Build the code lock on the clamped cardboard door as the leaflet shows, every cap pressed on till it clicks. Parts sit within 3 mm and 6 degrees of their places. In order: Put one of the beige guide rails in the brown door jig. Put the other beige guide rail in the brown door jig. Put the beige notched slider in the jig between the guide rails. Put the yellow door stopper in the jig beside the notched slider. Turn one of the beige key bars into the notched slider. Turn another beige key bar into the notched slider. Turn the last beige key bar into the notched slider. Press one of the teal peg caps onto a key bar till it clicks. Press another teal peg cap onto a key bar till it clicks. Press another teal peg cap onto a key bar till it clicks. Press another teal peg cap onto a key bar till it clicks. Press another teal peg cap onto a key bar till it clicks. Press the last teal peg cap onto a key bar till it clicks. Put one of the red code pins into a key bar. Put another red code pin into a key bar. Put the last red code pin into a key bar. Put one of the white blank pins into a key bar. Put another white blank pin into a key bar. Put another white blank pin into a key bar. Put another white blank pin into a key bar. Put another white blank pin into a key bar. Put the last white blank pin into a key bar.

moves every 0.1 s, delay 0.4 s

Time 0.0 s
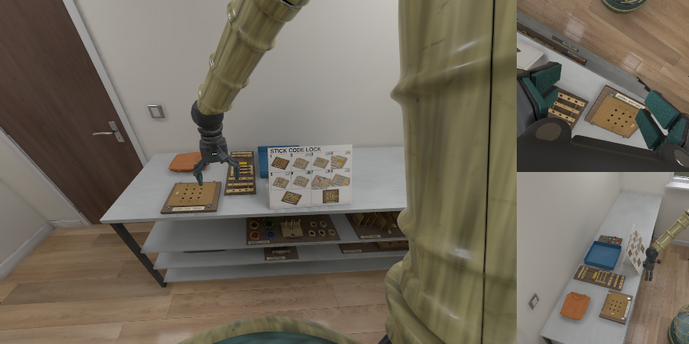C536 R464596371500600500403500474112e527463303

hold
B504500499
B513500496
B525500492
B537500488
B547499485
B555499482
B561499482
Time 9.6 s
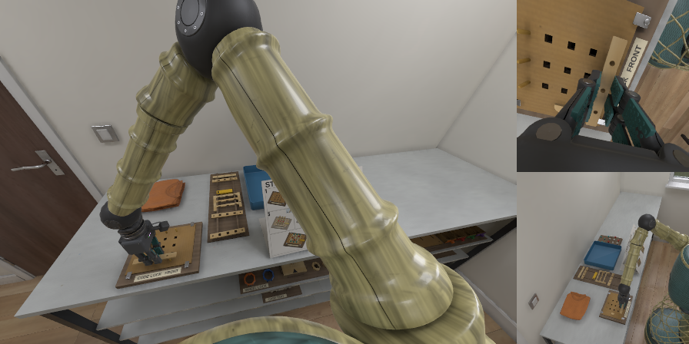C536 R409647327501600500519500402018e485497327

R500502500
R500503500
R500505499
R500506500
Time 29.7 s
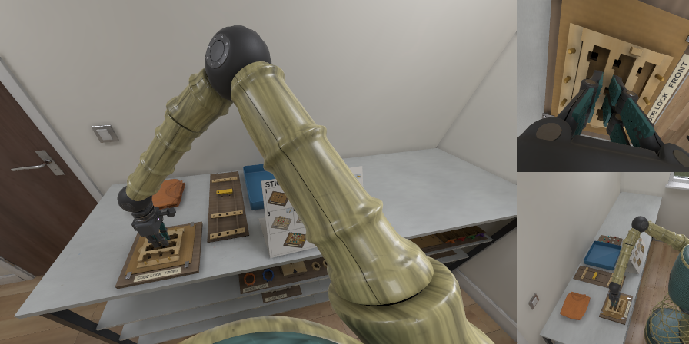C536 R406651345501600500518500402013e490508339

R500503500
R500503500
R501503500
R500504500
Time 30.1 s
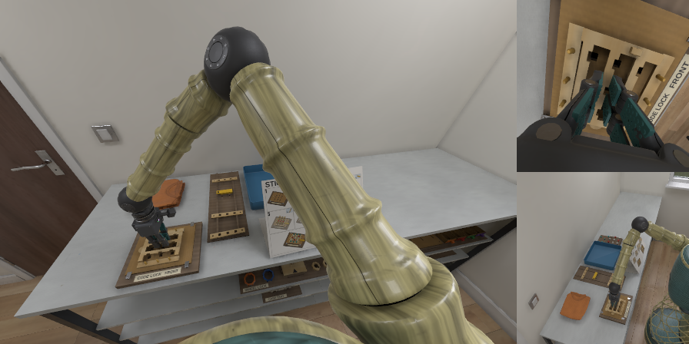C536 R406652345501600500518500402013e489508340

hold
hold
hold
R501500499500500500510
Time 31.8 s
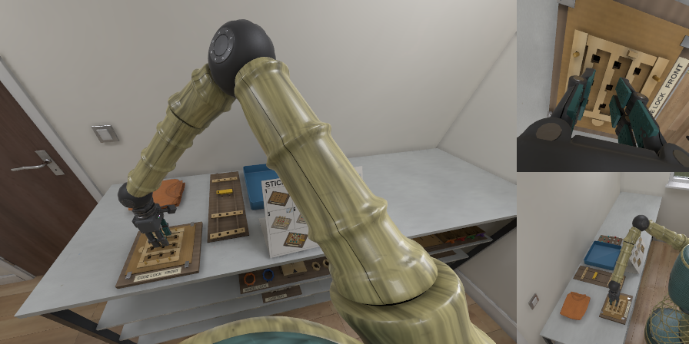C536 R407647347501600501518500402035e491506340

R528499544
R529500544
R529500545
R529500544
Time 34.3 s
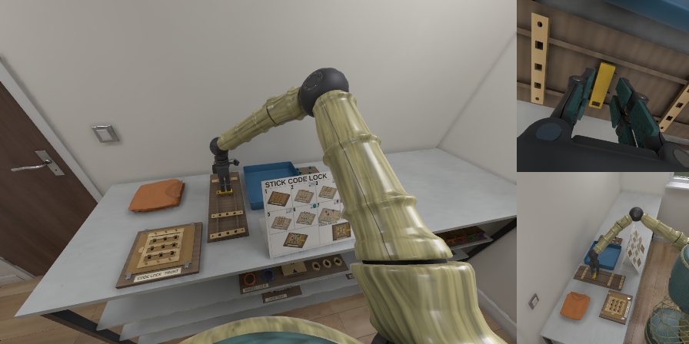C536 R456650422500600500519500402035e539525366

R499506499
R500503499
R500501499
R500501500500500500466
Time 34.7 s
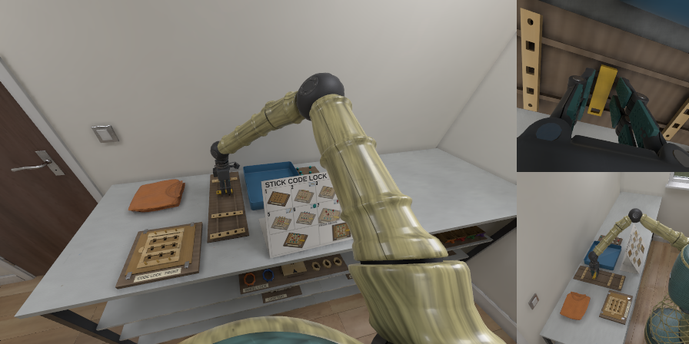C536 R456655422500600500519499402035e537528367

hold
hold
hold
R500499499
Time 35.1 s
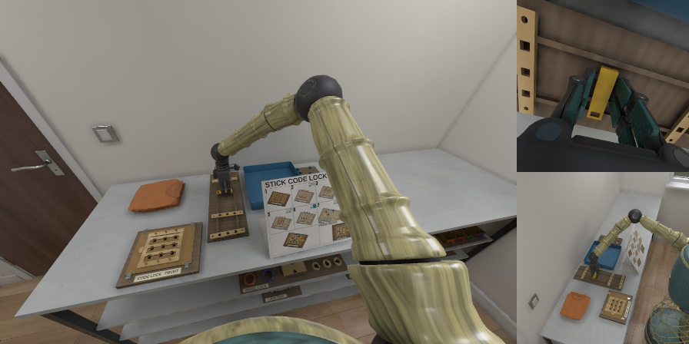C536 R456657422500600500519500402035e537529368

hold
hold
hold
R499491500
R499482498
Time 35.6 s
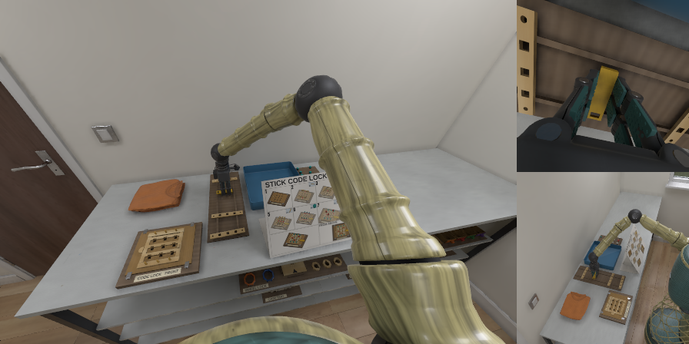C536 R456657422500600500519500402024e537529368

R497475490e505484493
R494474479e504479490
R490478466e499474487
R486484455e494474486
R484490449500500499500e489476485
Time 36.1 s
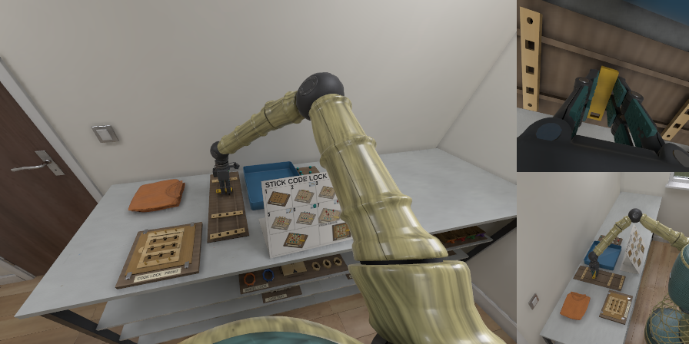C536 R456653421500600500519500402024e537526367

R484495448e486478485
R484498448e485480485
R484500447e483482485
R484500447e481482484
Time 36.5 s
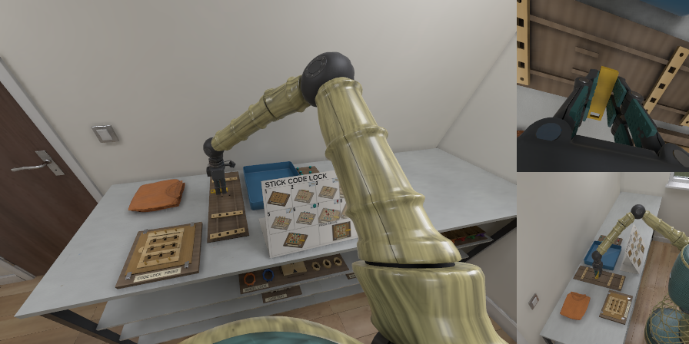C536 R452644408500600500519500402024e537516362

R484499447e479483484
R484499448e478484483
R484500448e477485482
R485502450e476487482
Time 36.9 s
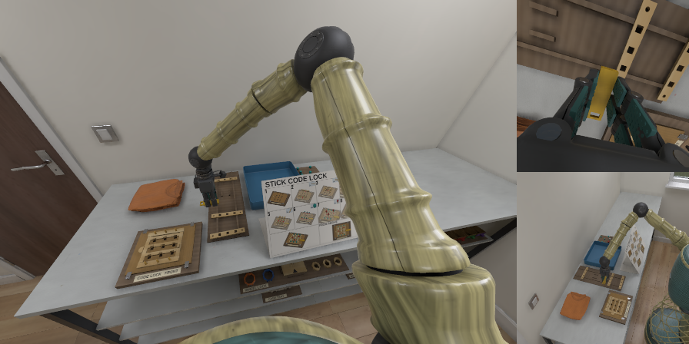C536 R445642385501600501519501402024e530506355

R486503453500501500500e476489482
R488506461e477494486
R491510471e479498490
R495513483e484503496
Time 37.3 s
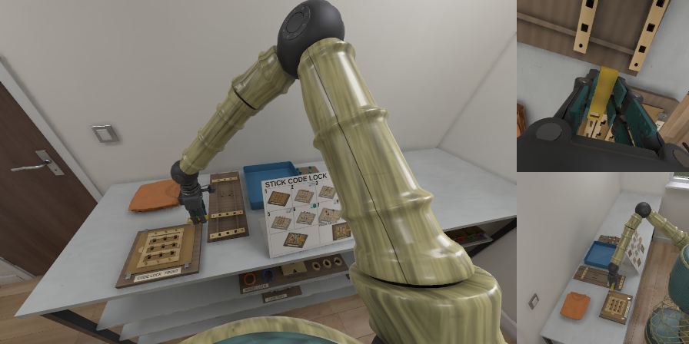C536 R438642363501600501519501402024e520499347

R498515493e489506500
R499512499e494506502
R500507500e496504502
Re498501501
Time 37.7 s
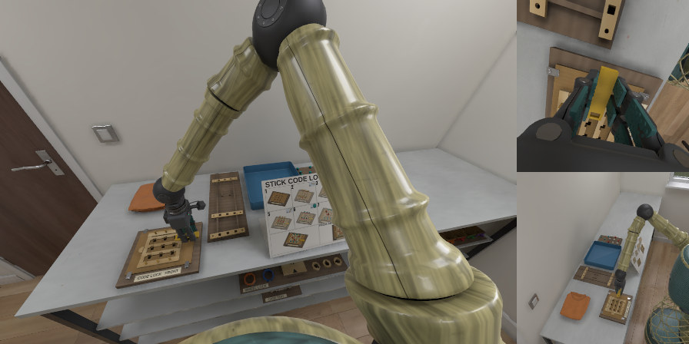C536 R433645346501600501518501402024e509495340

hold
hold
R500501500
hold
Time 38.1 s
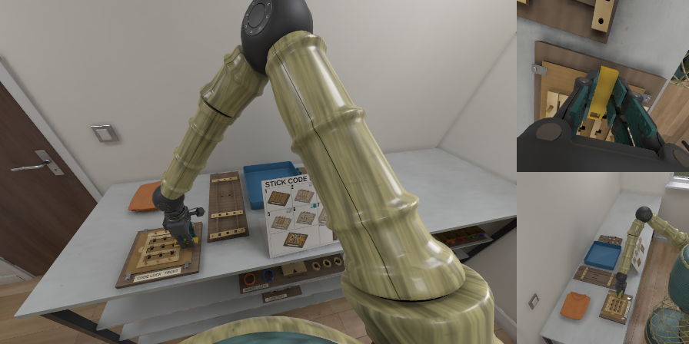C536 R432650344501600501518501402024e505498340

hold
R500501500499500501500
R501502499499500502500
R501504499499500502500
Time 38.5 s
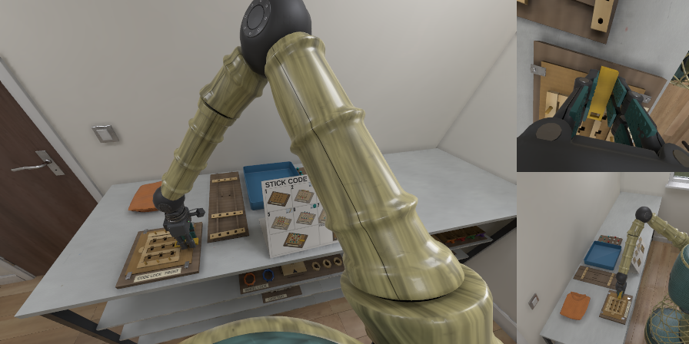C536 R432651344501600501518501402024e505498340

R500504500
R500504500
R500503500
R500502500
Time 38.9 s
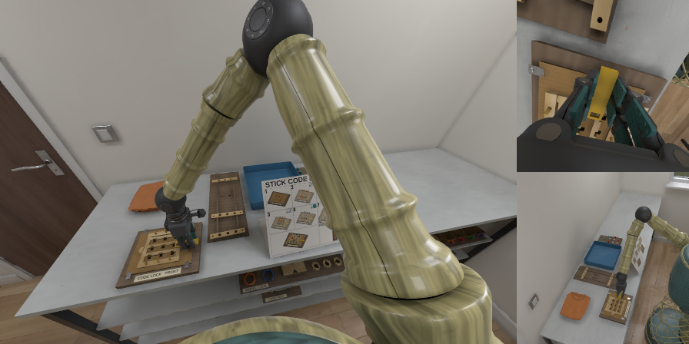C536 R432651344499600500518500402024e506499341

R500502500
R500503499
R499504499
hold
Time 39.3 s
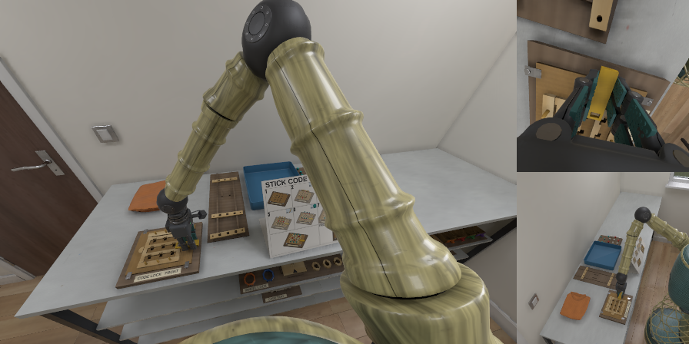C536 R432653344499600499518500402024e506500342

R500501500
hold
hold
R500501500500500500510
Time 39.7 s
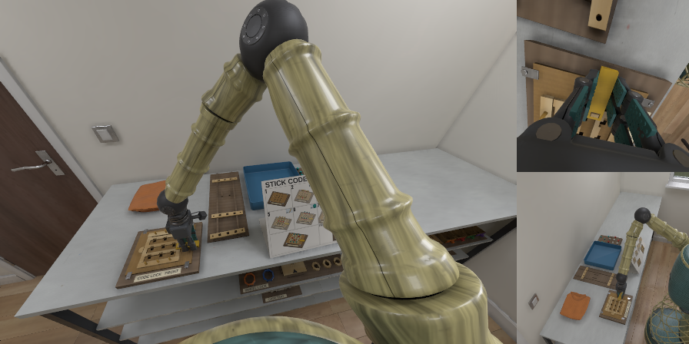C536 R432654344499600499518500402024e505500342

R500501500500500500508
hold
hold
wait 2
R500492500
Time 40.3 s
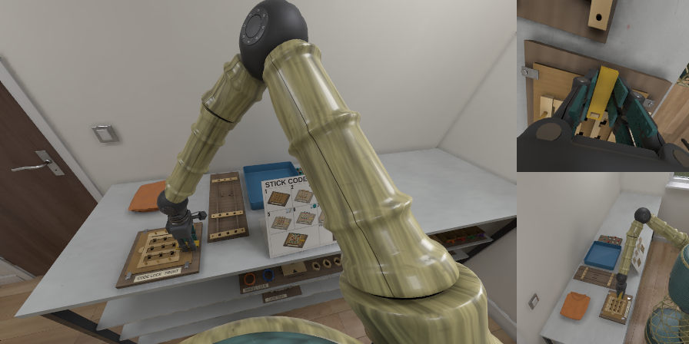C536 R432654344499600499518500402032e505500342

R502484501
R510478504
R520478508500499500500
R533483515500498500500
R544490520500498499500
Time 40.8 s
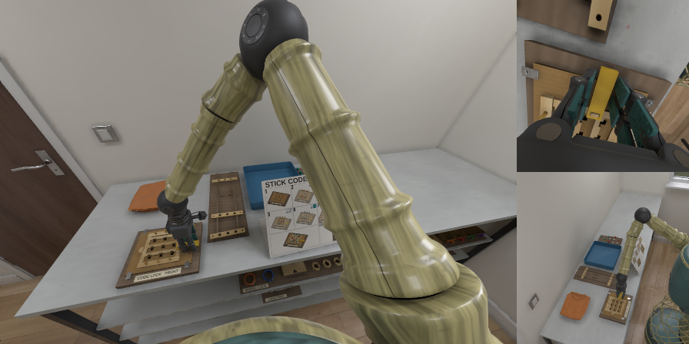C536 R432653344499600499518500402032e505500341

R548496521e543495507
R547500520500499499500e541498508
R539505516500498499500e531501507
R531510513e519503506
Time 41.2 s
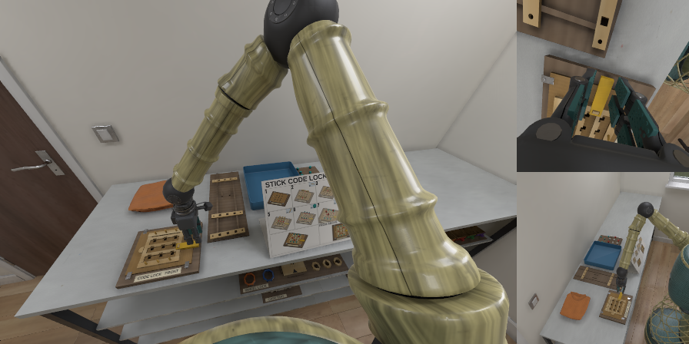C536 R441645348499600500519500402032e517494341

R520513509e507505506
R511514505e499505505
R505511502e495504503
R502507500e496503501
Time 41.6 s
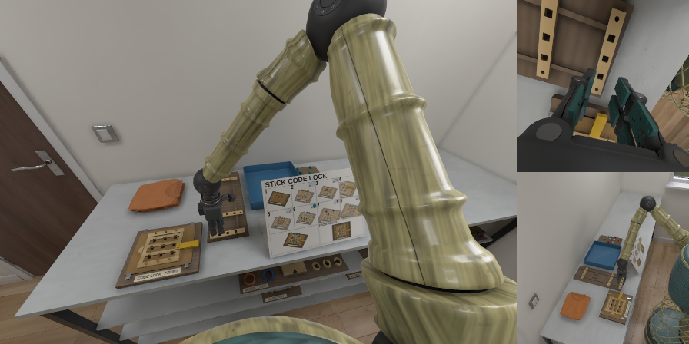C536 R460644356499600500522500402032e534492344

Re497501500
hold
hold
R500503500500499500500
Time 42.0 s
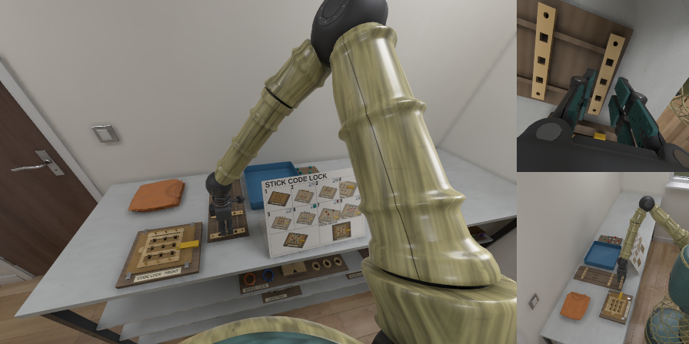C536 R466650358500600499522499402032e536495347

R500507499
R500510499
R500511499501500499500
R500510500
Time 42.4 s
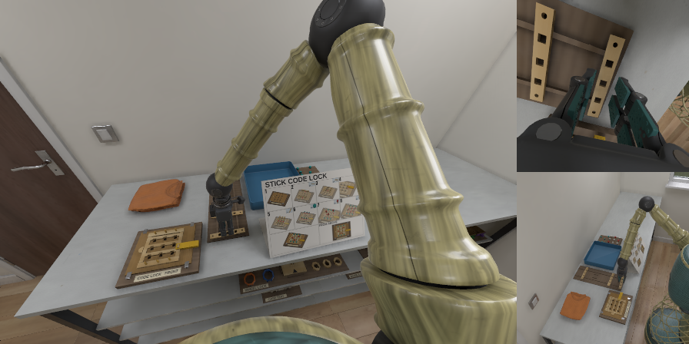C536 R467651358500600500522500402032e535495347

R499508500500500500500
R500506500
hold
R500501500
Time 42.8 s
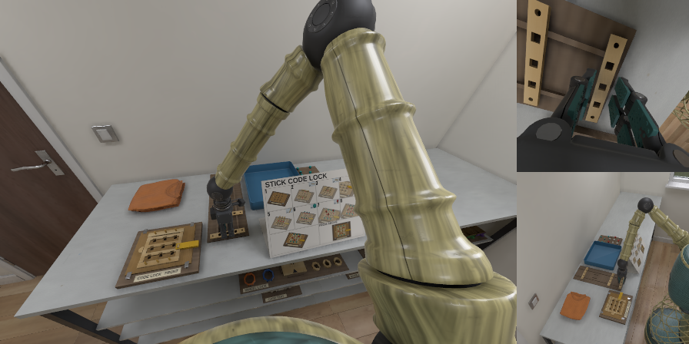C536 R467655358500600500523500403032e531496347

R500500500500500500468
R500500500
hold
hold
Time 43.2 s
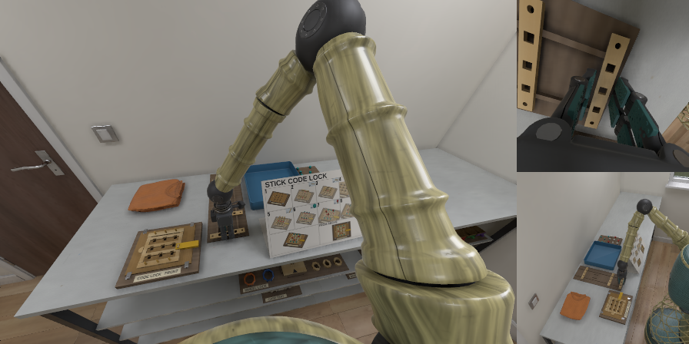C536 R467657358500600500523500403032e529498348

hold
hold
R500491500500501500500
R499482499500504500500e510491494
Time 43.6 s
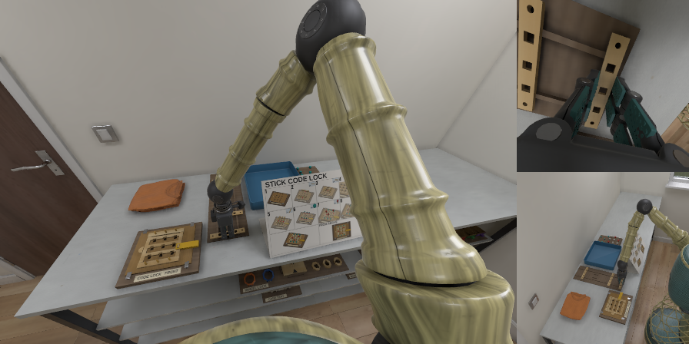C536 R467657358500600500523500403022e530498348

R493476497500510500500e507487490
R487476496500516500500e498485487
R481479495500518500500e489486485
R476484494500519500500e483489486
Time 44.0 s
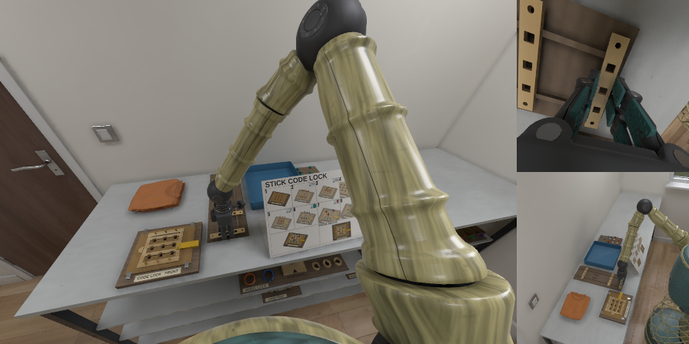C536 R467656358500600500522500402022e531497348

R474489493500519500500e478493487
R474491494499519500500e476494487
R475494493499518500500e475495488
R474496493500518500500e475496488
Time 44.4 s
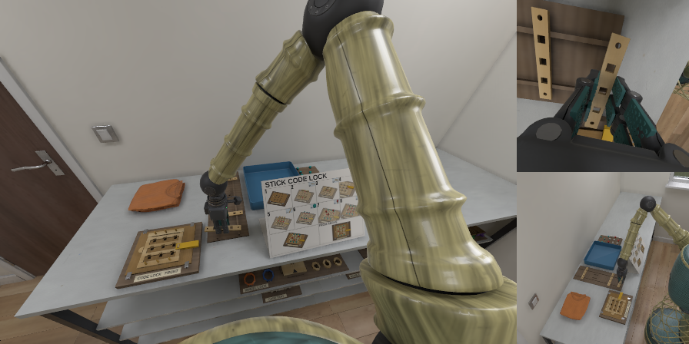C536 R462646357500600500502500400022e530491342

R474497493500519500500
R474498493500519501500
R475498493500519501500
R475499493500518500500
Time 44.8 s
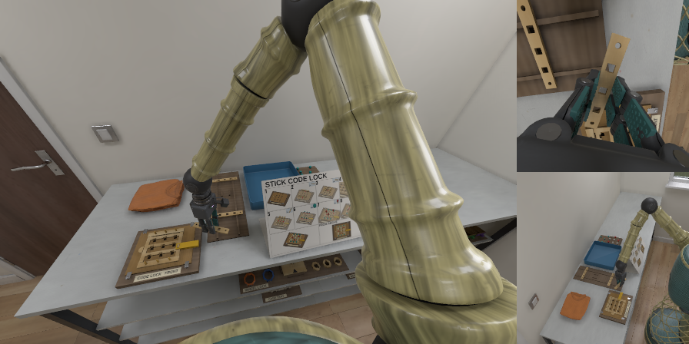C536 R451642354501600500474500404022e520488337

R475499493500518500500
R475500493500519500500
R474500493500519501500
R474500493500518501500
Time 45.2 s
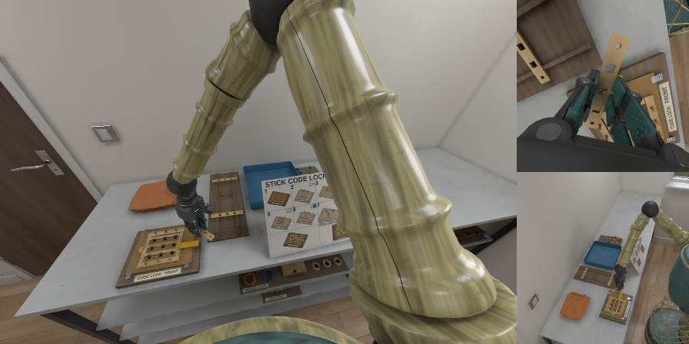C536 R440641351500600500447500415022e508487331

R474500493500518500500e480504490
R474500493500519500500e485508498
R473501493500518500500e489510503
R472501493500518501500e490512506
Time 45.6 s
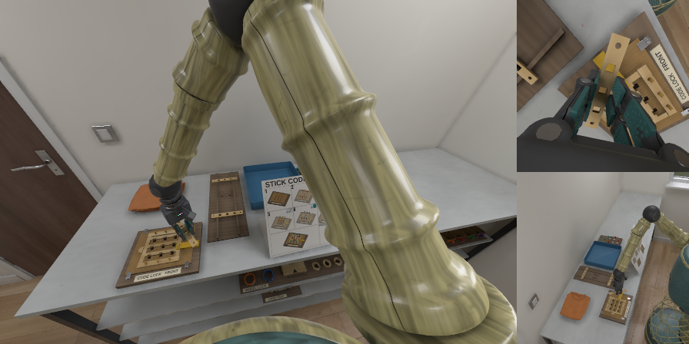C536 R428641348500600500426500433022e496487324

R472503492500518501500e490514507
R474506493500517501500e490515508
R482511495500512500500e493516512
R492513498500507500500e497514513
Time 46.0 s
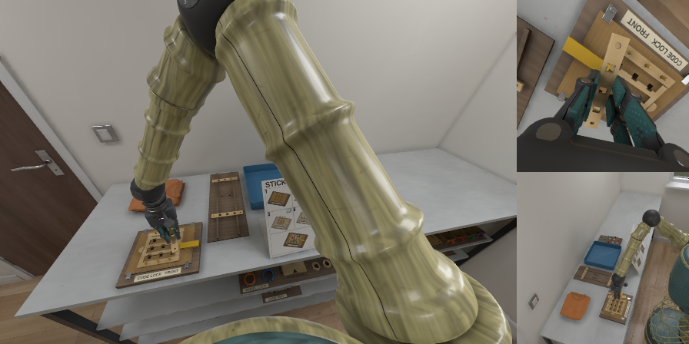C536 R417641345500600500410500456022e489490322

R498511500e499510509
R500507499e499505504
hold
R500501499
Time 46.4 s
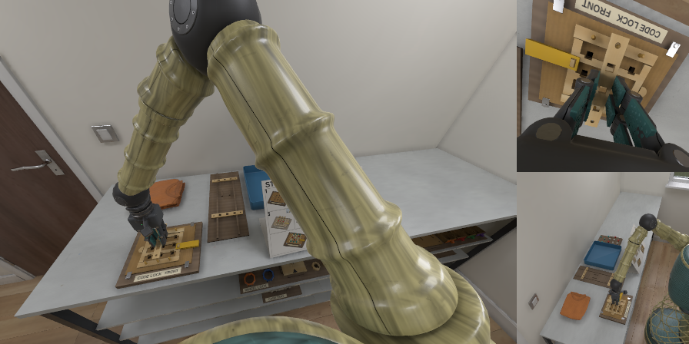C536 R407644343500600500402500478022e485497326

hold
hold
R500501500e500502502
R500501501501500499500e501503504
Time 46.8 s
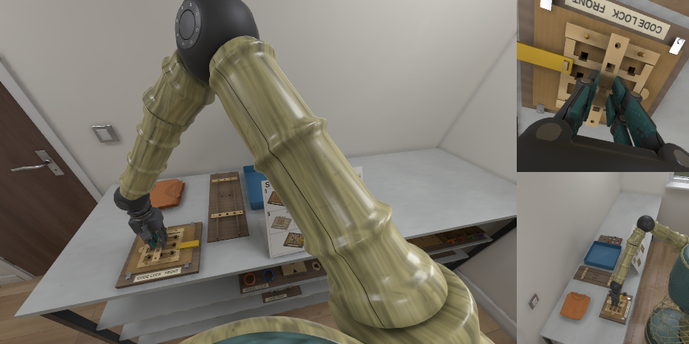C536 R406647342500600500402500481022e484500328

R500502501e502505506
Re503505507
R500502500
R501502500
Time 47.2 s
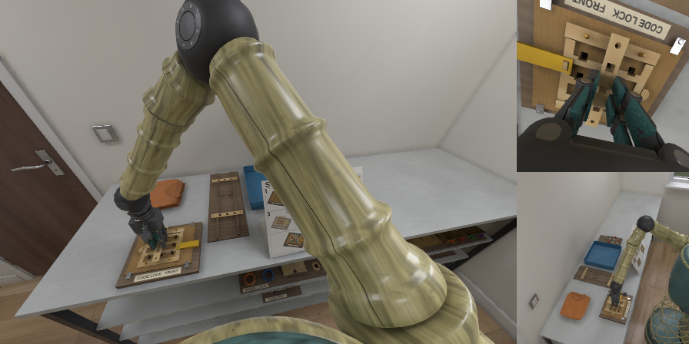C536 R406648343500600500402500481022e484500328

R500503499
R500503500
R500504500
R500505500
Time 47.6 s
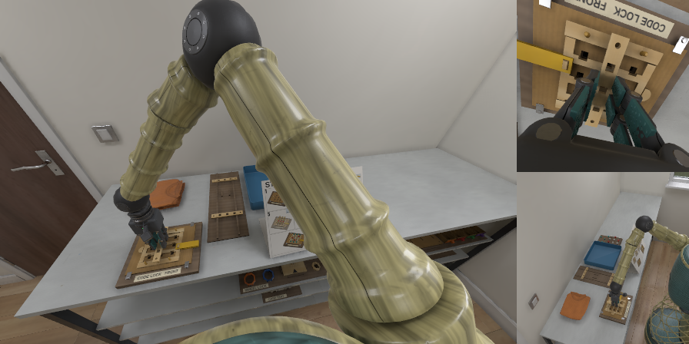C536 R406649343501600501402501481022e485502331

R500506500
R500506500
R500504500
R500502500
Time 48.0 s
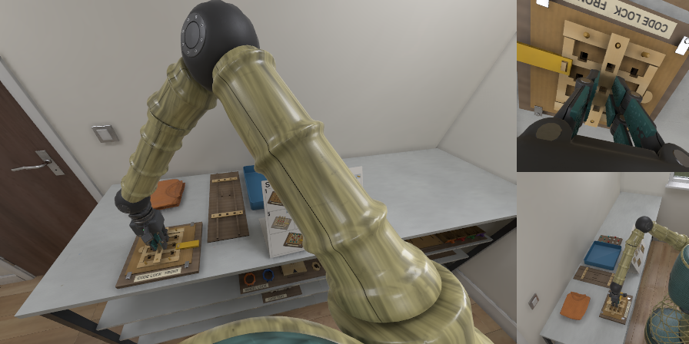C536 R406650343501600501402501481022e484502331

R500501500
hold
hold
R500501500499500500510
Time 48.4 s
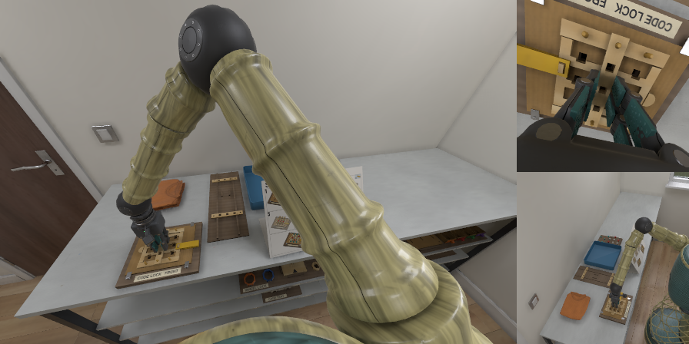C536 R406652343501600501402501481022e483503331

R500501500499500500505
hold
hold
hold
hold
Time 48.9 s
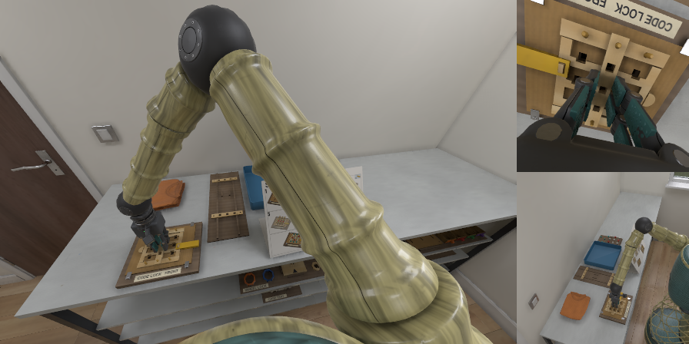C536 R406652343500600501402501481028e483504331

hold
R500492500
R501484501501498500506
R508480505501493500500
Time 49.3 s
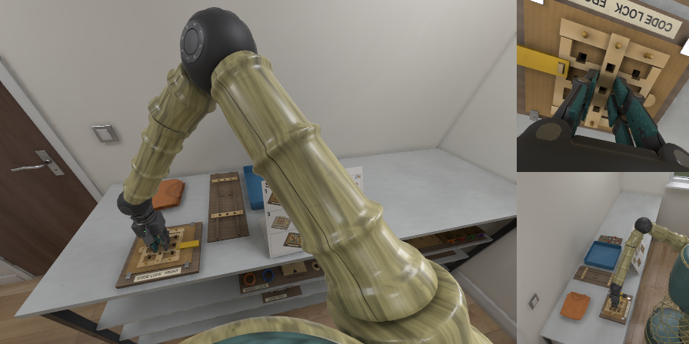C536 R406653343500600500402501481027e483504332

R515482510500487500500e527493514
R521487516499484500500
R524493519499483500500
R525497518500482500500
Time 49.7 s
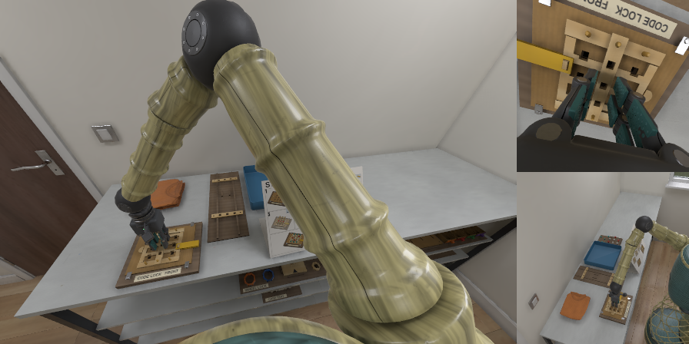C536 R406648343500600501402501479032e485502331

R524498517501482500500
R524499517500482500500e529505518
R524500517500482499500e530507519
R523500517500483499500e529507517
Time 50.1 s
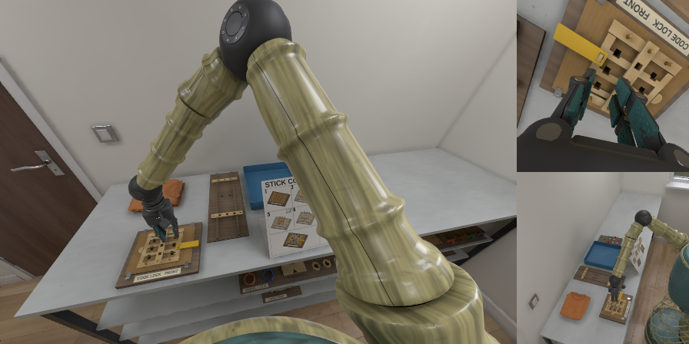C536 R416644350500600500410500456033e497500337

R523500516500483500500e529506516
R523499516500482500500e529506515
R523500517500482500500e529507514
R523500517500483500500e529508513
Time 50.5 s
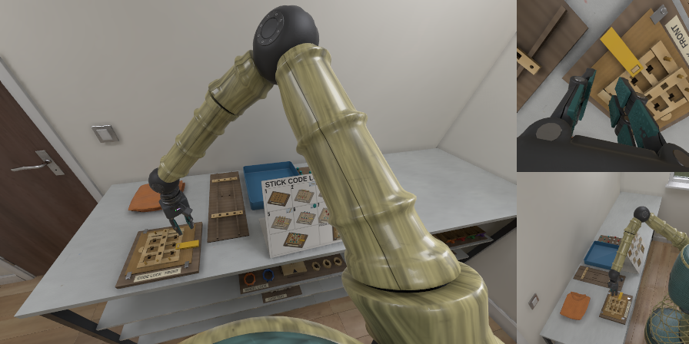C536 R426643357500600500426500433033e510501345

R522500516500483500500e529508512
R522499516501482500500e529508511
R523500517500482499500
R524500517500482499500
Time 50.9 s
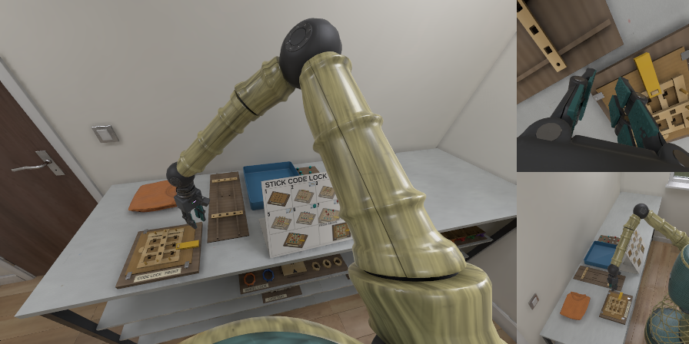C536 R436644364500600500446500416033e523505352

R524501517500483500500
R524501517500483500500
R524503517500482500500e529513508
R523507517500483500500e527515508
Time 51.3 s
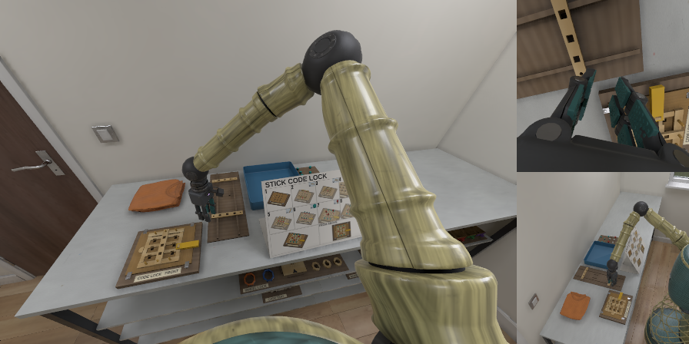C536 R446643372500600500471500404033e536509357

R521511515500484499500e522515508
R515512511501487499500
R509513506501491500500
R504511502500494500500
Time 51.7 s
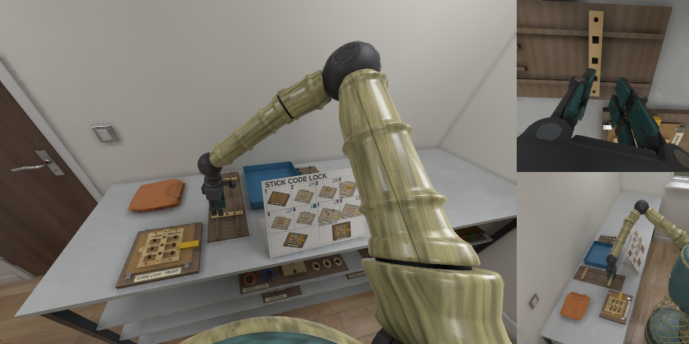C536 R457644379499600500497499400033e549513361

R501507501500496500500
hold
hold
hold
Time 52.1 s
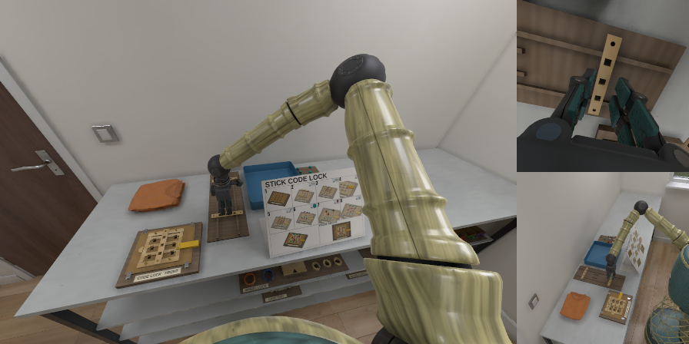C536 R463650383500600500515500401033e556518364

R499503500
R499506500
R499509500
R500510500
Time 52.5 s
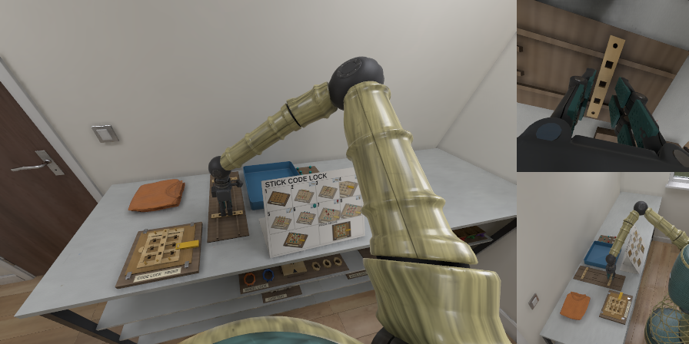C536 R463651383500600500517500401033e556519364

R500510500
R499508500e497506503
R499505499e498505502
R500503500e499502501
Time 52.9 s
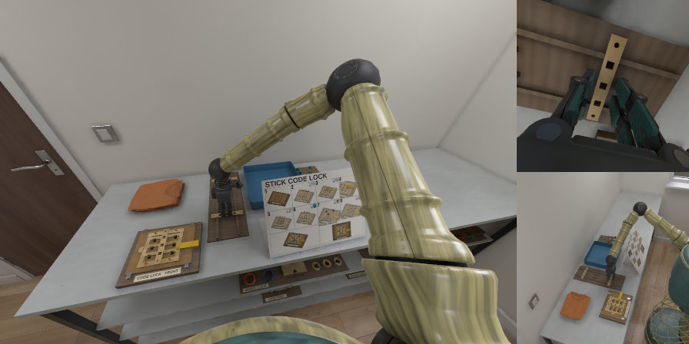C536 R462654383500600500517500401033e554520365

R500501500e499501501
Re499500500
hold
R500500499500500499468
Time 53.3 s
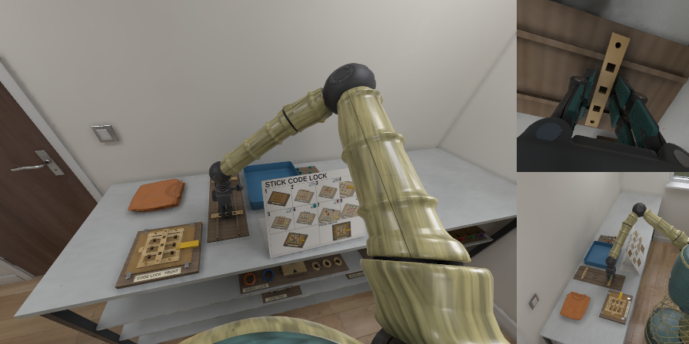C536 R462657383500600500517500401033e553523366

hold
hold
hold
hold
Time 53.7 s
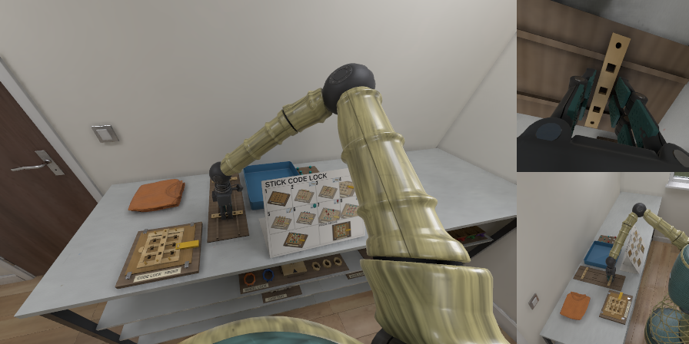C536 R462657383500600500517500401033e553523366

hold
R499491500500501500500
R498481499500503500500e506492496
R492474495500509500500
R485473490500516500500
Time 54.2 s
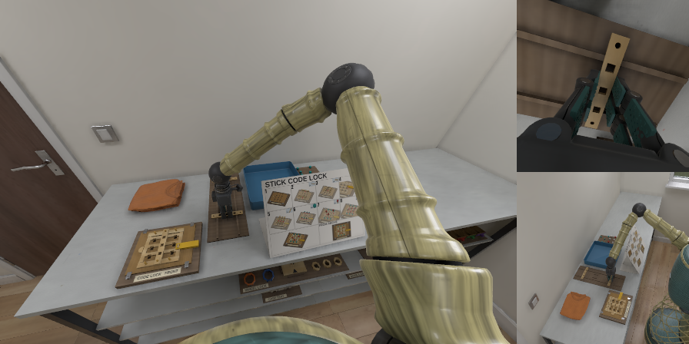C536 R462657383501600500517500401022e552522366

R477477485500518500500
R473483482500518500500
R472489481500518500500e472487491
R472493481500519500500e471490492
